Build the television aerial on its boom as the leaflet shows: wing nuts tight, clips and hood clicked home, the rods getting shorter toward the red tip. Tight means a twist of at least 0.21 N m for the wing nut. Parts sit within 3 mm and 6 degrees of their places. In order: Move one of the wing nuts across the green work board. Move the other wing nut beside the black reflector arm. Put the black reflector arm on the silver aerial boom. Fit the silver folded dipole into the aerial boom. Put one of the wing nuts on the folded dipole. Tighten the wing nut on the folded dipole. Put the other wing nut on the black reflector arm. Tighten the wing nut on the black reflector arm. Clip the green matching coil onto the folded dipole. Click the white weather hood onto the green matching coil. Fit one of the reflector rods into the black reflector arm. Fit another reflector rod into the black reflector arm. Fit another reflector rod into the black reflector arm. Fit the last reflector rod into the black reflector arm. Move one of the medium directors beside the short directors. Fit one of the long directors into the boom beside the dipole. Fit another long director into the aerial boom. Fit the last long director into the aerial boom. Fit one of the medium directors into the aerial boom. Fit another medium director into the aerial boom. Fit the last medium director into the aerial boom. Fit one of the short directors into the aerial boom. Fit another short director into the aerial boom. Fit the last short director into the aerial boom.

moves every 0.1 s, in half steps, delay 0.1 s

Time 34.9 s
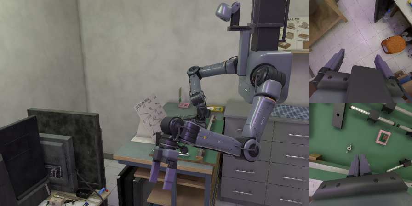C516 R566680633482598506471489595007e571578695 L501635442476588459454527585094e594623487

R483498472500422522500e515492527
R485498473496430522500e529492546
R485498473492436525500e537490553
R488498471488444525500e542490557
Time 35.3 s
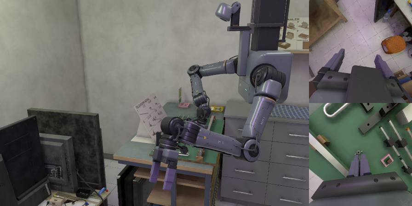C516 R563680628467594493431481569007e574577700 L501635442476588459454526585094e594623487

R486498471482450525500e544494552
R485498468476452527500e548508547
R482496465469454529500e566532552
R483494461462456530500e578552548
